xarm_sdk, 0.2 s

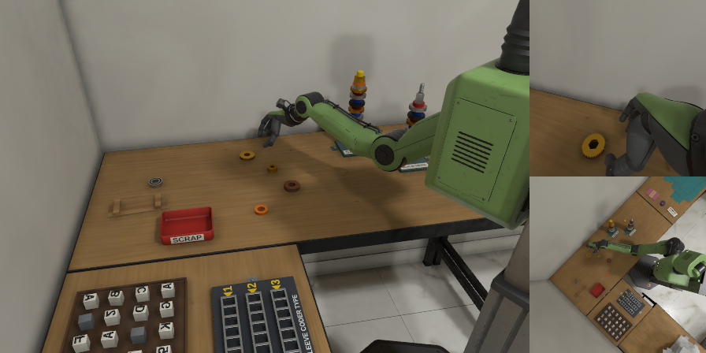R 744 -27 55, 24 50 -83, 91 -41 1, 41, tips 15 8 117, 15 85 118, 7 44 74, -10 40 66. Base. Camera -198 673 704, 66 -50 -56, -61 -79 -2
arm.set_servo_cartesian([744.2, -27.2, 55.3, 179.1, -33.7, 66.1])
arm.set_gripper_position(365)
arm.move_thumb(14.8, 8.1, 116.9)
arm.move_index(14.8, 85.1, 117.8)
arm.move_middle(6.5, 43.5, 73.9)
arm.move_ring(-9.7, 39.9, 65.6)
base.move(0.0, 0.0, 0.0)

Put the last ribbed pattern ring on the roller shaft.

arm.set_servo_cartesian([744.4, -25.7, 51.8, 179.1, -33.7, 66.1])
arm.set_gripper_position(366)
arm.move_thumb(14.8, 8.1, 116.8)
arm.move_index(14.8, 85.0, 117.7)
arm.move_middle(6.5, 43.5, 73.7)
arm.move_ring(-9.8, 39.9, 65.6)
